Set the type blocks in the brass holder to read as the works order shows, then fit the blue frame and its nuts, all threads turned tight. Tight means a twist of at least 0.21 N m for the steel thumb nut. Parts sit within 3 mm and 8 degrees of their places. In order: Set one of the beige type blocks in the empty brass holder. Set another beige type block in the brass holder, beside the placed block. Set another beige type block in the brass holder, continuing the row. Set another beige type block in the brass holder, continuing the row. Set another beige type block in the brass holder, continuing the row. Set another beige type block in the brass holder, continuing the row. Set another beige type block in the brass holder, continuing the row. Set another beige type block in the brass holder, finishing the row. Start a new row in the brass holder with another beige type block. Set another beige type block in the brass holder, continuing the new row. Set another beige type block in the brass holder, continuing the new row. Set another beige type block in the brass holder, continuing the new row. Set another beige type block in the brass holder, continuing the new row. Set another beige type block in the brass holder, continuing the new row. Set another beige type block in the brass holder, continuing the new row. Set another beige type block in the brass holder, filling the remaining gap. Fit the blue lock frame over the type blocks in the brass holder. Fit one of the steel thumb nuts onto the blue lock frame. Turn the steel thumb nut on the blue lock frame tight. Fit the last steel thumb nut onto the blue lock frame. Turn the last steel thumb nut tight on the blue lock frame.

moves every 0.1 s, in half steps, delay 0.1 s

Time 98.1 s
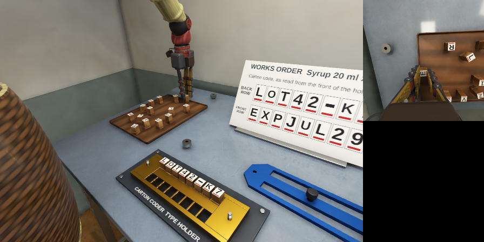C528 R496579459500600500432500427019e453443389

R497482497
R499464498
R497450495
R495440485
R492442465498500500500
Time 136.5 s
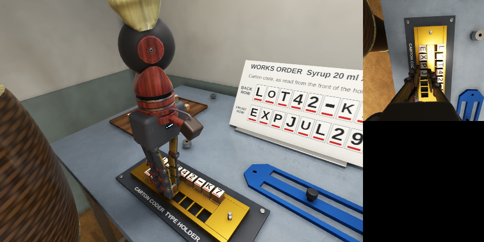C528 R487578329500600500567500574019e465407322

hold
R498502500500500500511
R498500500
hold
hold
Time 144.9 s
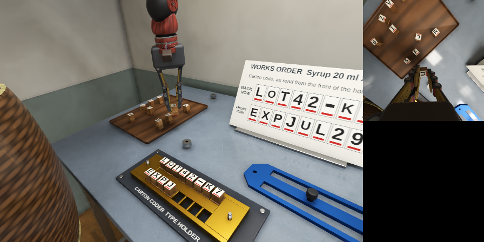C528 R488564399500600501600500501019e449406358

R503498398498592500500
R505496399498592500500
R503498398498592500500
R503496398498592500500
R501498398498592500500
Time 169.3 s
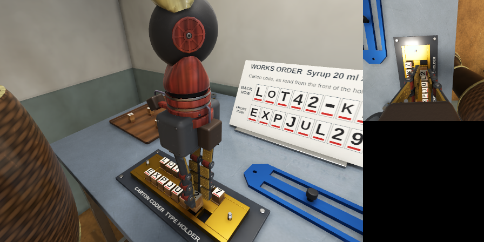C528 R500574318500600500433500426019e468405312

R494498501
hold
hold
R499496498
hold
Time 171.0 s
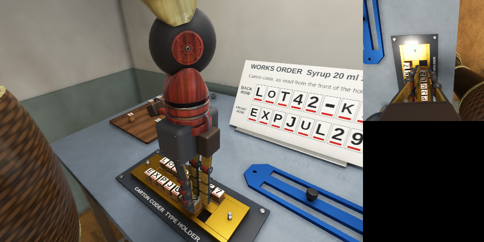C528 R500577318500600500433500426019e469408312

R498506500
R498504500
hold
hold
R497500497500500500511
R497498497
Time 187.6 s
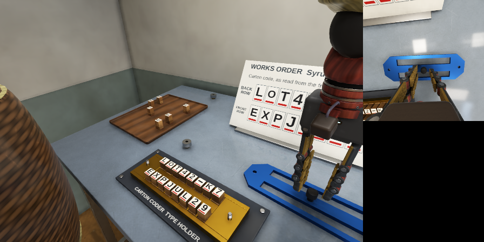C528 R559577322500600500570500428034e492428313

R496504499500500500475
R496498499
hold
hold
hold
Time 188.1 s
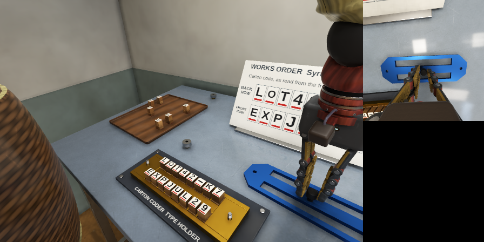C528 R559580322500600500570500428018e492430313

hold
hold
R499490498
R499482498
R498462500
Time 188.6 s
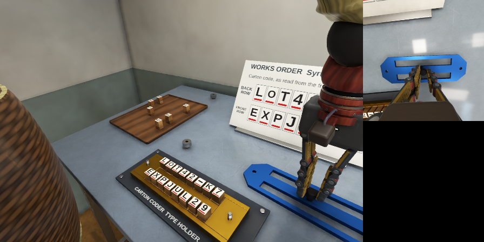C528 R559580322500600500570500428018e492430313

R496446499
R490434500
R477436501
R455452506
R432472509500498500500
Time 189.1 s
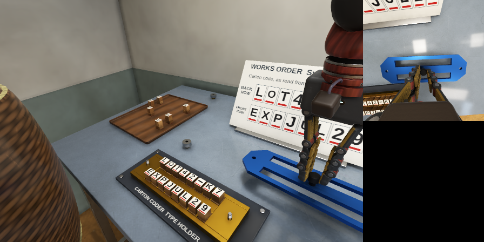C528 R557568322500600500570500428018e487419313

R409486512
R394490512500496502500
R386494513500496502500
R386494515
R386496515501496502500
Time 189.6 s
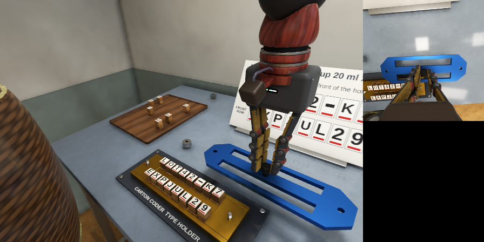C528 R533564326501600500572499430018e475407315

R386496513
R388496513500496502500
R394494512
R413494511
R435496507501498502500
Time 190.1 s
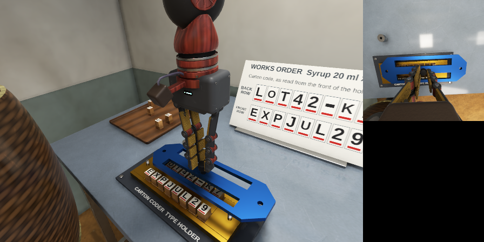C528 R503564330501600500574499432018e462399319

R462502504
R481506502
R492512500
R496512499
R497508497
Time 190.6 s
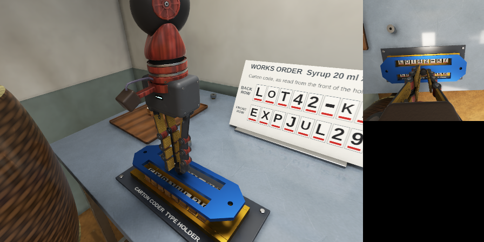C528 R493567332500600500574500433018e460399321

R499500498
hold
hold
hold
R498496500
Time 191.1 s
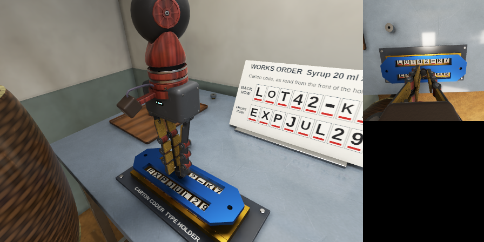C528 R493568332500600500574500433018e461400321

hold
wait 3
R498496500
R498498500
R498500500
R498502500
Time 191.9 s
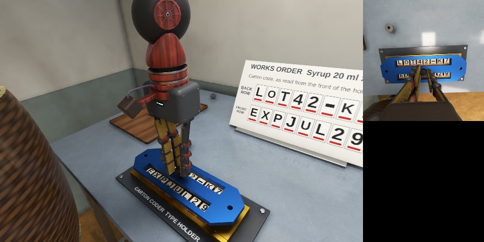C528 R493569332500600500574500433018e461401321

R499504498
R497506497
R496506499
R496506499
R498506500
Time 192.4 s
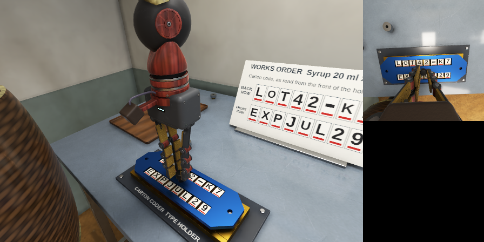C528 R493572332500600500574500433018e463403322

R499506498
R499506498
R498506500
R498506500
R498502500
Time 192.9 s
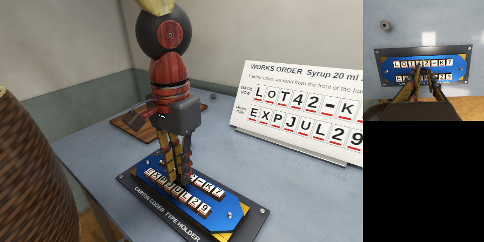C528 R493575332500600500574500433018e465405322

hold
hold
R496502499500500500524
R496500499
hold
hold
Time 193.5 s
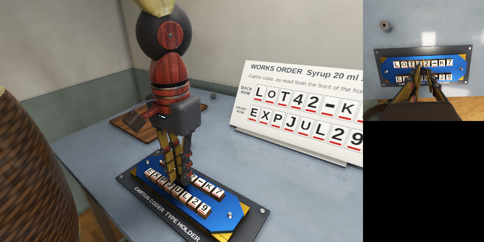C528 R493575332500600500574500433018e465406322

hold
R497494497
R497488497
R498482500500498500500
R500468508500492500500
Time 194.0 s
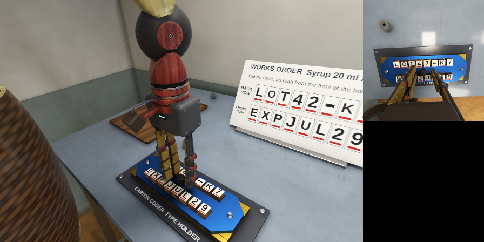C528 R493575332500600500574500433042e464405322

R499458520500482500500
R500462543500462500500
R502474564500444500500
R505486585500428500500
R504494597500416500500
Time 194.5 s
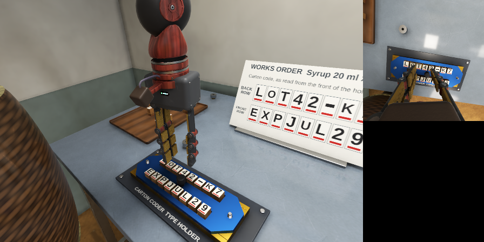C528 R494566341500600500590500456042e459400327

R505498604502410500500
R505504602502410500500
R503512591502420500500
R502520579502432500500
R499528555504450501500
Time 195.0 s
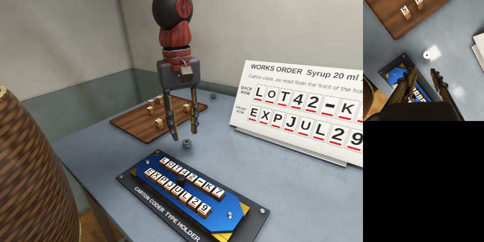C528 R496568368500600499594500533042e458404342

R499532533504470501500
R499530512502486499500
R500522502
R496512499
hold
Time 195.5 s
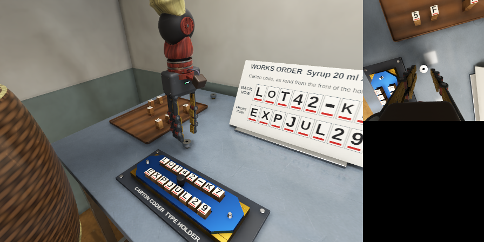C528 R496576377500600500582500557042e461412349

hold
hold
Re497512495
hold
R499496498
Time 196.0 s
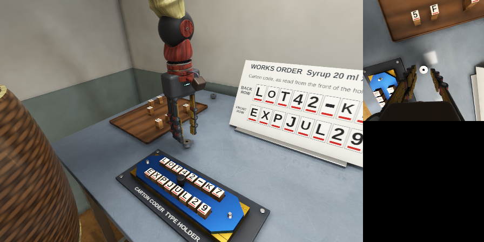C528 R496577377500600500582500557042e461413349

hold
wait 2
R498500500
R499504498
R499512498
R499520498
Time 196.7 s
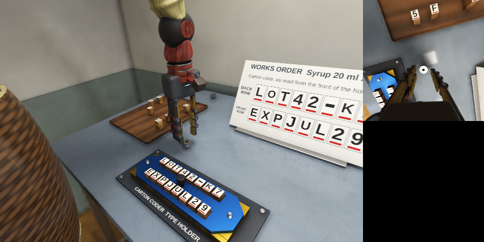C528 R496578377500600500582500557042e461413349

R498522500
R498516500500500500466
R498510500
R497504497500500500460
R497500497500500500460
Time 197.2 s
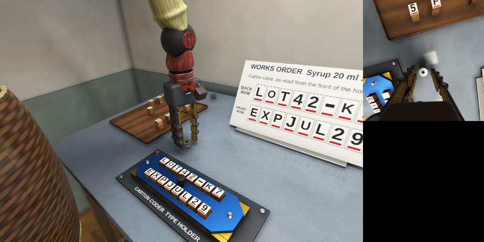C528 R496583377500600500582500557041e463418351

R498496500500500500464
R498496500
hold
hold
hold
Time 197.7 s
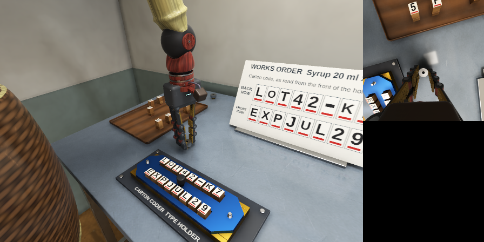C528 R496584377500600500582501557026e463418351

R499490498
R497482497500498498500
R493464494500492498500
R484448488500484500500
R475438476500466500500
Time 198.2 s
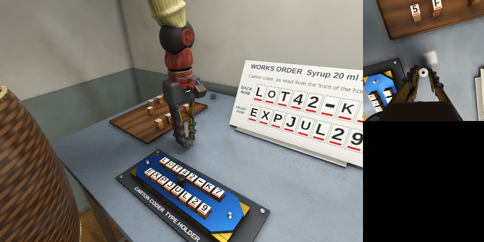C528 R496580376501600500581500559026e461415350

R462442462500446502500
R448456451500428502500
R441472445500416502500
R436486440500410500500
R438494440500412500500
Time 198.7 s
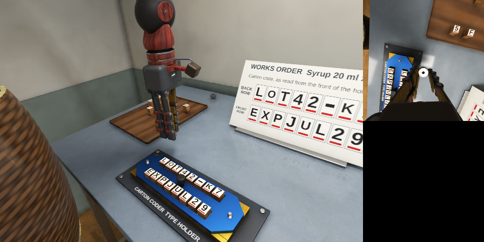C528 R485568366500600500538500592026e453402342

R445498446500420502500
R451498456498430501500
R466500470500450500500
R476506480500470500500
R488512489500486502500
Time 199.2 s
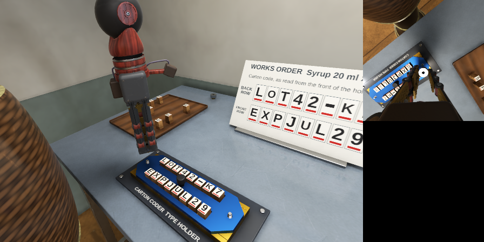C528 R472567354500600500474500597026e448398336

R495518495
R500516498500500500500
R498512500
hold
hold
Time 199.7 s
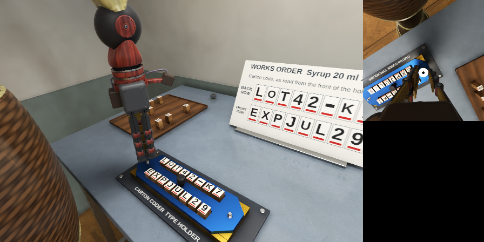C528 R470572352499600500465500594026e450401338

hold
hold
hold
hold
R498498500
R500500500
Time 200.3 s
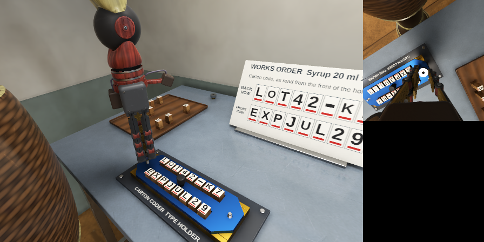C528 R470572352500600500465500594026e450402338

R500500500
R500500500
R499502498
R497504497
R497506497
